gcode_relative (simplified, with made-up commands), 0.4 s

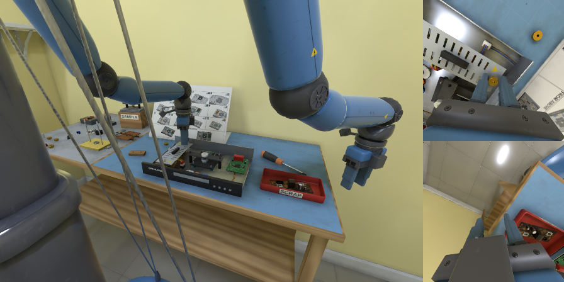R 405 -546 72, 0 0 -100, -62 78 0, 46. L 504 82 63, 0 0 -100, 93 36 0, 26. Base. Camera -198 -301 436, 85 31 -43, 35 -94 1

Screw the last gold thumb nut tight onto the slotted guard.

T2 G91 G1 X0.4 Y0.1 Z4.0 A0.0 B0.0 C0.0 S31.6
